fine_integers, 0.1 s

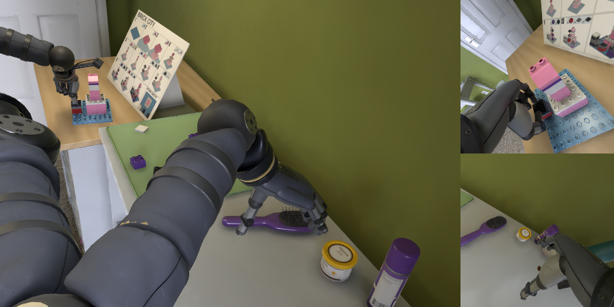R 370 -449 1051, 0 0 -100, 88 -48 0, 96, tips 15 -12 123, 21 106 124, 4 106 125, -13 107 122, -28 104 102. L 475 493 842, 0 -1 -100, -43 -90 1, 9, tips 17 -30 106, 18 -64 107, 6 -43 73, -10 -40 65, -21 -39 59. Base. Camera -37 -701 1492, 62 56 -56, 71 -70 9
36980,-44928,105080,-26982,-16075,-73,9600,1496,-1204,12306,2111,10565,12424,396,10633,12532,-1254,10669,12162,-2815,10436,10223,47532,49340,84223,30582,-6863,92,899,1715,-2953,10572,1776,-6366,10684,649,-4338,7300,-996,-4028,6478,-2134,-3915,5852,0,0,0

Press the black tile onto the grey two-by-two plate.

36998,-44970,105053,-26978,-16072,-75,9600,1492,-1200,12307,2112,10562,12425,393,10631,12533,-1256,10666,12164,-2816,10434,10224,47542,49322,84192,30577,-6869,85,640,1715,-3253,10672,1770,-6107,10782,646,-4418,7417,-980,-4031,6664,-2134,-3915,5952,-2,0,0
